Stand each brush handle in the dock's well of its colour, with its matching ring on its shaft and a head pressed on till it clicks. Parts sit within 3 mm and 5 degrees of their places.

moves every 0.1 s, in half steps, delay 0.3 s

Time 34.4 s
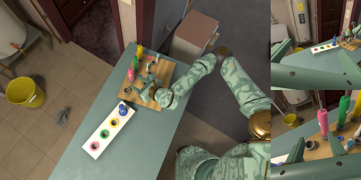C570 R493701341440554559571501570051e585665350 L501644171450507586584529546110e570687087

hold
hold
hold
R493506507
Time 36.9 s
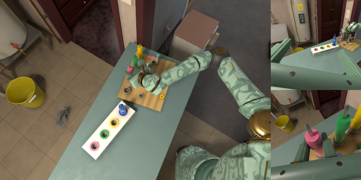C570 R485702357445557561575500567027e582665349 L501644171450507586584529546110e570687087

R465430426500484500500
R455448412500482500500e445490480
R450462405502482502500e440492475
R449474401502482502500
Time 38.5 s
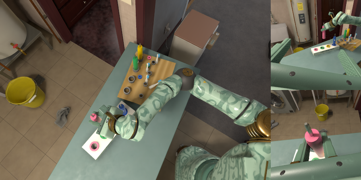C570 R449678288423557528534500594027e543662323 L501644171450507586584529546110e570687087

R475558434500488500500e483520460
R487556461500492500500
R497544485
R502526498
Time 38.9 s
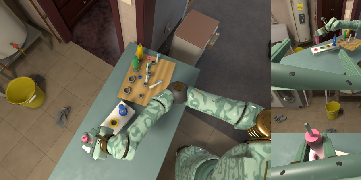C570 R440687269420557518522500598027e535665311 L501644171450507586584528546110e570687087

hold
hold
hold
hold
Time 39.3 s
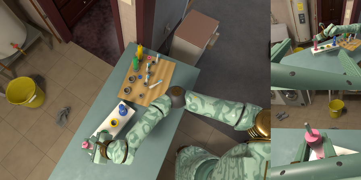C570 R439695266419557516520500598027e534668307 L501644171450507586584529546110e570687087

hold
R502498502
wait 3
R502500500
R502504500
R502508500
R502510500498500502500
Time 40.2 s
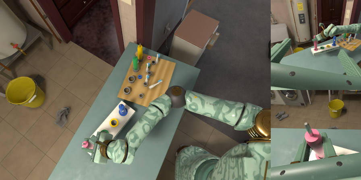C570 R439695266420557516520500598027e534669307 L501644171450507586584529546110e570687087

R502510500
R502508500
R500508500
R500508500
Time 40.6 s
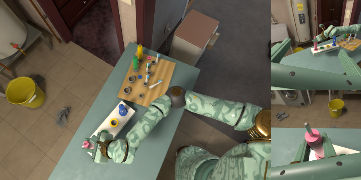C570 R439697266419557516520501598027e535670308 L501644171450507586584528546110e570687087

R502510498
R502510498
R502510498
R502508500
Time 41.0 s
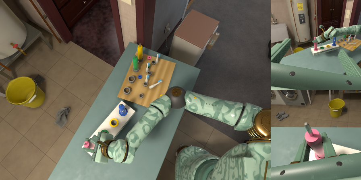C570 R439700266419557516520501598027e535671308 L501644171450507586584529546110e570687087

R502508500
R502508500
R502508500
R502510500
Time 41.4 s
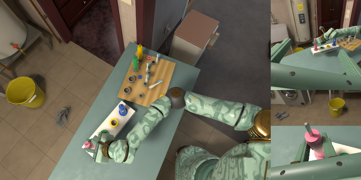C570 R439702266419557516520501598027e535672307 L501644171450507586584529546110e570687087

R502510500
R502510498
R502508498
R502508500
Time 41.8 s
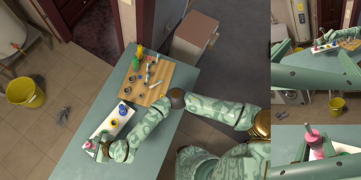C570 R439705266419557516520501598027e535673307 L501644171450507586584529546110e570687087

R502508500500500500524
hold
hold
hold
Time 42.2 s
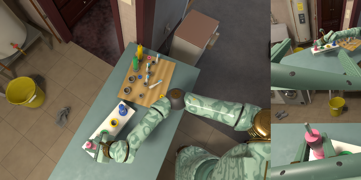C570 R439707266419557516520501598027e536674307 L501644171450507586584529546110e570687087

hold
hold
R513490498
R529482497
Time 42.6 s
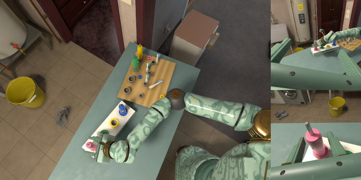C570 R439707266419557516520501598051e536675307 L501644171450507586584529546110e570687087

R557476498500502500500
R582476505500504500500
R598482522500506500500
R600492541500508500500
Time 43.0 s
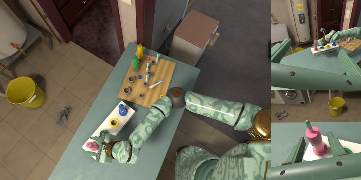C570 R443705266419557516520501598051e536674309 L501644171450507586584529546110e570687087

R595498558500510500500
R589500571500512498500e557496567
R578500584500514498500e563488568
R570500592500514498500
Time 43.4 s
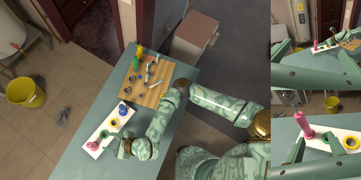C570 R462702271420556519524501597051e544676319 L501644171450507586584529546110e570687087

R561500599500514498500
R554498604500514500500
R547498606500516500500
R545496608500516498500
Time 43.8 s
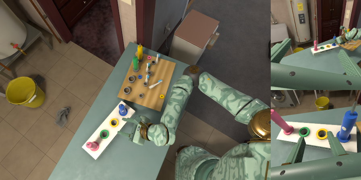C570 R478702288422557526532501595051e557675333 L501644171450507586584529546110e570687087

R541492609500514498500
R537492608500514500500
R533492610500514500500
R528492611500514500500
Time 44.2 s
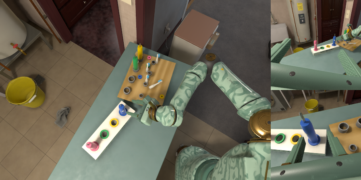C570 R488701310426557534542501591051e573670345 L501644171450507586584529546110e570687087

R526492613500512500500
R526492611500512498500
R524494610500512498500
R520496610500510500500
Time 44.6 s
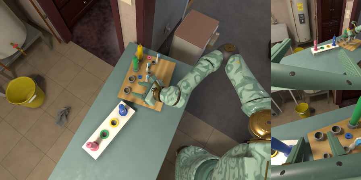C570 R495700333429557541551501586051e590663351 L501644171450507586584529546110e570687087

R516500603500508500500
R512504590500506500500
R503510562
R493512535
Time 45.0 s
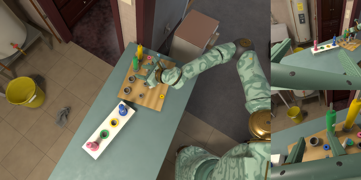C570 R499699356433558546557501582051e603657353 L501644171450507586584529546110e570687087

R494508513
hold
hold
hold
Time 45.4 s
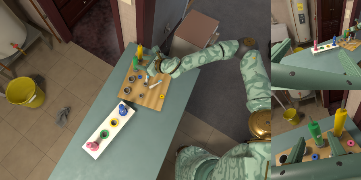C570 R499701367433558547558501581051e606656353 L501644171450507586584529546110e570687087

hold
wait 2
R498500498
hold
hold
